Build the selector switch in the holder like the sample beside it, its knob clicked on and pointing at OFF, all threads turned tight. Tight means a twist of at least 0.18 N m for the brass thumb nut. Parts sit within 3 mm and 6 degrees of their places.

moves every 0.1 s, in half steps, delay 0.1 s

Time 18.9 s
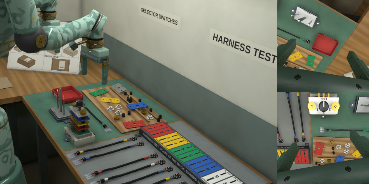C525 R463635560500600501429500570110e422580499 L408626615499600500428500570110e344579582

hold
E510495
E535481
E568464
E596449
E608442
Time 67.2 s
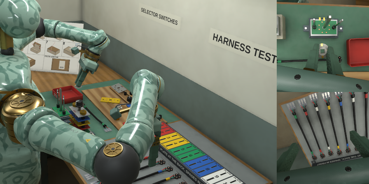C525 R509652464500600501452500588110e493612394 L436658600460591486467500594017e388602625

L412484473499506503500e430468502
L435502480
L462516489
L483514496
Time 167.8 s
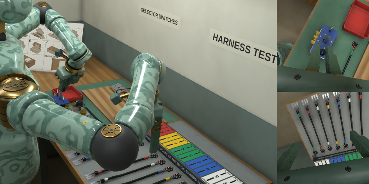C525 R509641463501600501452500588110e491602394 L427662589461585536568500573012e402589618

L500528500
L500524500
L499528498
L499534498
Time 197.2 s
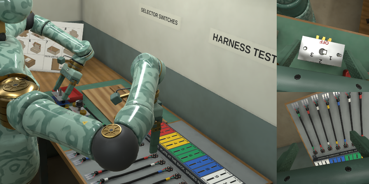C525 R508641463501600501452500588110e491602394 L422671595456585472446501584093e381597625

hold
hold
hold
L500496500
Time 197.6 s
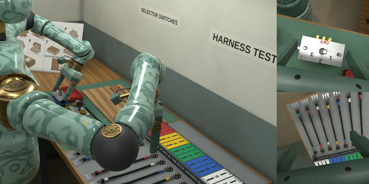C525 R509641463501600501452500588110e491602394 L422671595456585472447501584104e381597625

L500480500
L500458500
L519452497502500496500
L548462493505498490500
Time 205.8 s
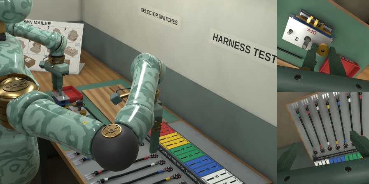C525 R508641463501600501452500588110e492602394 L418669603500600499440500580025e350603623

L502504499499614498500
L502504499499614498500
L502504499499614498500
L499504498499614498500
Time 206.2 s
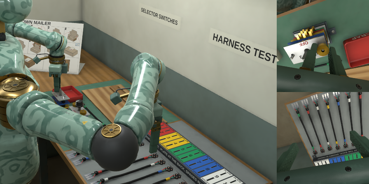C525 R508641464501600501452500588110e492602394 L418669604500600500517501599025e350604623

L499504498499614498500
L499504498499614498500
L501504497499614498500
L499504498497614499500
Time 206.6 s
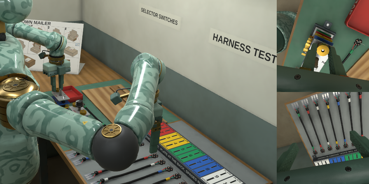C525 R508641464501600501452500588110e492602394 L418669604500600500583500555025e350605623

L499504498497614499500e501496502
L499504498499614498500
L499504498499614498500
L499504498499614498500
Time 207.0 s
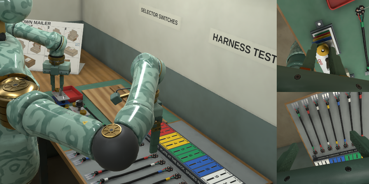C525 R508641463501600501452500588110e492602394 L418669604500600499599500487025e350604623

L499504498499614498500
L499504498499614498500
L499504498499614498500
L499504498499614498500
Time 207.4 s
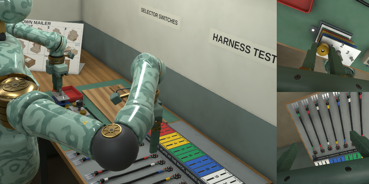C525 R508641463501600501452500588110e492602394 L418669604500600500550500414025e350605623

L499504498499614498500
L499504498497614499500
L500504500497614499500e501496502
L500504500499606498500
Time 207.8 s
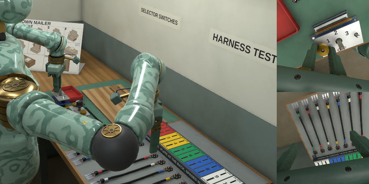C525 R508641463501600501452500588110e492602394 L418669604500600499472499404025e349605623

L500504500500568500500
L498504501500528500500
hold
hold
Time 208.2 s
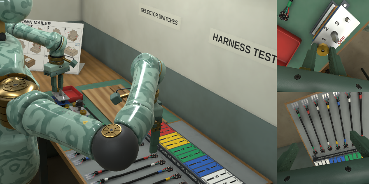C525 R509641463501600501452500588110e492602394 L418669604500600499444500417025e349605623

L500500500
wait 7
L500500500500496500510
L500500500500476500507
L500502500500452500500
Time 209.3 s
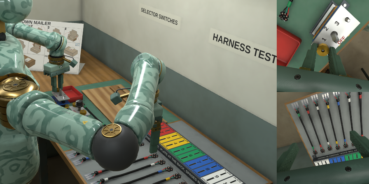C525 R509641464501600501452500588110e492602394 L419669604500600499446500416035e349605623

L499502498500422500500
L499500498501400502500
L499500498499390503500
L500500500500386500500
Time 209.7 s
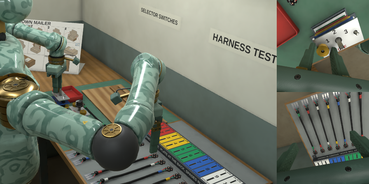C525 R509641464501600501452500588110e492602394 L419670603500600499493499400032e350605623

L500498500500386500500
L500498500501386502500
L500500500501386502500
L500500500501386502500e499492503
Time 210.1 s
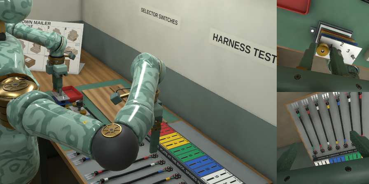C525 R508641464501600501452500588110e492602394 L419670603500600499568499427032e350605623

L497498499501386502500
L500498500501386502500
L499500498500386500500
L500500500500386500500
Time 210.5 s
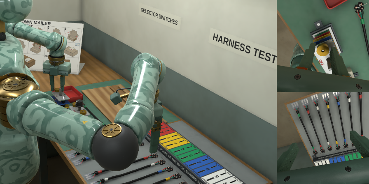C525 R508641464501600501452500588110e491602394 L419670603500600499599500511032e350604623

L500500500501386502500
L500500500501386502500
L499498498501386502500
L497498499500386500500
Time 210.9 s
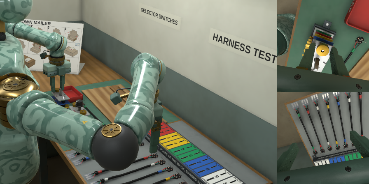C525 R509641464501600501452500588110e492602394 L419670604500600499560500580032e350605623

L497500499500386500500e498494501
L500500500500386500500
L502498499501386502500
L500500500499386503500
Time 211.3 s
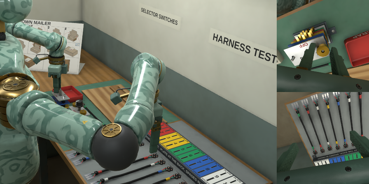C525 R509641464501600501452500588110e492602394 L419670604500600499482501598032e350604623

L498500501500386500500
L498500501500386500500
L499498498501386502500
L499498498501386502500e504492502
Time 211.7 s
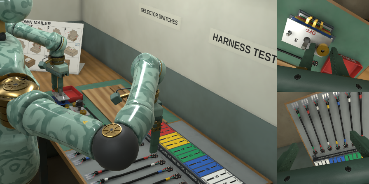C525 R508641464501600501452500588110e492602394 L418670604500600499415501553032e350604623

L500500500500386500500
L500500500500394500500
L499500498500432500500
L500498500500474500500
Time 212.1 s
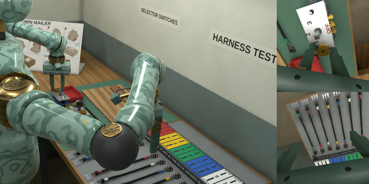C525 R508641464501600501452500588110e491601394 L418670604500600499402500479032e350603623

hold
L500500500500500500500
L499500498
hold
L499498498500500500487
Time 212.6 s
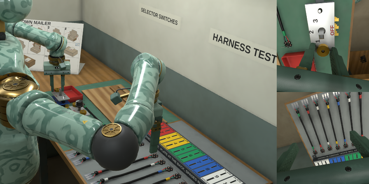C525 R509641464501600501452500588110e491601394 L419670603500600499403500474032e350603623

L500498500500504500500
L500498500500516500500
L500498500500556500500
L499498498499596498500
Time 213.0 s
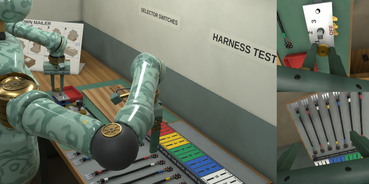C525 R509641464501600501452500588110e491601394 L419670603500600499400500492025e350603623

L499498498499618498490
L499498498499622498500
L499498498499622498500
L499498498499622498500e498498501
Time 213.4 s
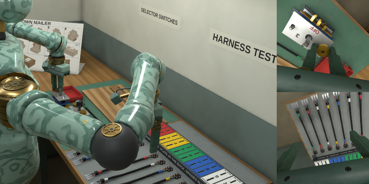C525 R509641464501600501452500588110e491601394 L418670603500600499429500570025e350604623

L499498498499622498500
L499498498499622498500
L499498498497622499500
L501498497497622499500
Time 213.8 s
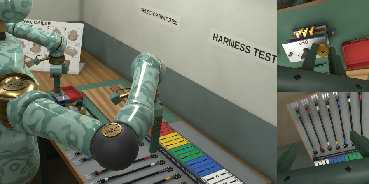C525 R509641464501600501452500588110e491602394 L418670604500600500509500600025e350604623

L501498497497622499500
L501498497497622499500
L501500497497622499500e497496502
L501500497497622499500
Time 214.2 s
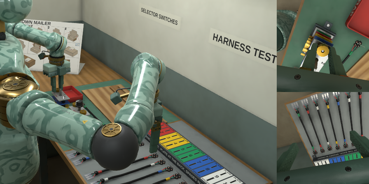C525 R508641464501600501452500588110e491601394 L418670604500600500582500557025e350605623

L501500497499622498500
L501500497497622499500
L501500497497622499500
L499500498499622498500
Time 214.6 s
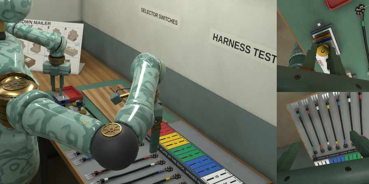C525 R508641464501600501452500588110e491601394 L418670604500600499596500473025e350605623

L499500498499622498500
L499500498499620498500
L499500498499622498500e497496502
L499500498496622498500
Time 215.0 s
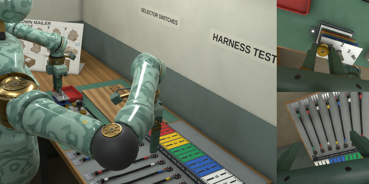C525 R509641464501600501452500588110e491602394 L419670604500600500540500409025e350605623

L499500498497622499500
L499500498497618499500
L499500498497606499500
L499500498497586499500
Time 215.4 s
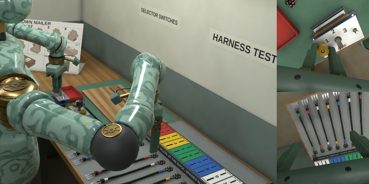C525 R509641464501600501452500588110e492602394 L419670603500600500459500409025e350606623

L499500498497550499500
hold
hold
L499498498500500500500
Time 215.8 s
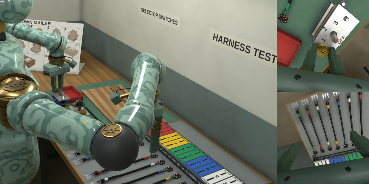C525 R509641464501600501452500588110e492602394 L418670603500600499440500420025e349606623

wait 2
L499498498500476500510
L499498498500448500507
L500498500501418502500
L500498500499398503500
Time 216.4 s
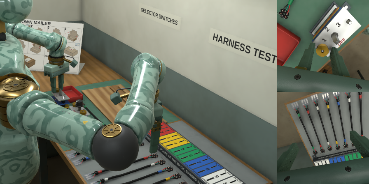C525 R509641464501600501452500588110e492602394 L418670603500600499462500408032e349606623

L500500500500386500500e501492502
L498500501500382500500
L498498501501382502500
L499500498501382502500
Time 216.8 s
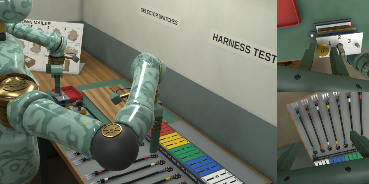C525 R509641464501600501452500588110e492602394 L418670603500600499541499409032e349605623

L500500500501382502500
L500498500500382500500
L500498500500382500500
L499500498501384502500
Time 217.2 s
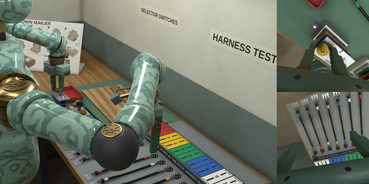C525 R509641464501600501452500588110e492602394 L418670603500600499596499471032e349605623

L500500500501384502500
L500498500501382502500e504494502
L500498500501382502500
L499498498500382500500
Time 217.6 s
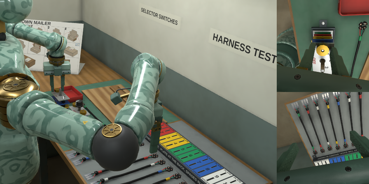C525 R509641464501600501452500588110e492602394 L419670603500600499585500553032e350604623

L497500499500382500500
L498500501500382500500
L500500500501382502500
L500500500499382503500e502492503
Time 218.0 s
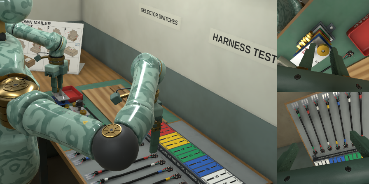C525 R508641464501600501452500588110e492602394 L418670603500600499527500596032e349605623

L499500498498384501500
L500498500500384500500
L499500498501382502500
L500498500501382502500
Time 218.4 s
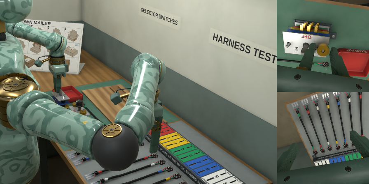C525 R509641464501600501452500588110e492602394 L418670603500600499446501584032e350604623

L500498500501382502500
L498500501500382500500
L497500499500382500500e501494502
L499500498501390502500
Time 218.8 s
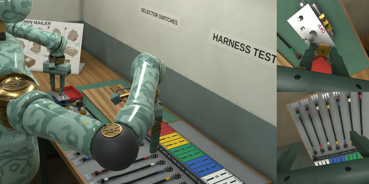C525 R509641464501600501452500588110e492602394 L419670603500600499401500514032e350604623

L502498499500430500500
L500500500500474500500
L498498501500496500500
hold
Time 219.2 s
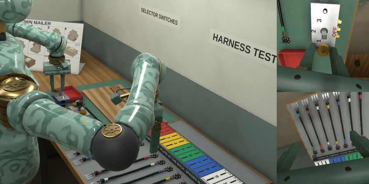C525 R509641464501600501452500588110e492602394 L419670603500600499407500463032e350603623

hold
L499500498500504500487
L499500498500516500500
L499500498500556500500
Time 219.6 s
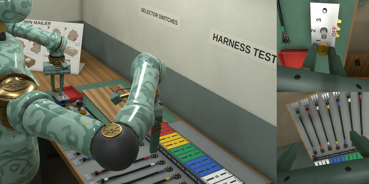C525 R509641464501600501452500588110e492602394 L418670603500600499406500467024e350603623

L499500498499596498500
L499500498499618498492
L500500500499622498500
L500500500499622498504
